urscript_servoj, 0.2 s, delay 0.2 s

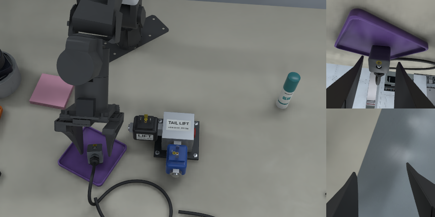R joints -25 -2 113 61 69 72, 356 -327 120, 28 27 -92, 96 -13 25, 75. L joints 47 -13 146 4 95 3, 286 77 34, 54 -44 -72, 66 75 3, 50. Camera 658 -66 739, -44 35 -83, 60 80 3
servoj([-0.4389, -0.0339, 1.9692, 1.0621, 1.1990, 1.2577]) # right
rq_move(0) # right
servoj([0.8216, -0.2308, 2.5413, 0.0702, 1.6633, 0.0484]) # left
rq_move(84) # left

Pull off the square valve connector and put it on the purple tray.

servoj([0.8289, -0.4128, 2.4588, 0.3078, 1.6638, 0.0542]) # left
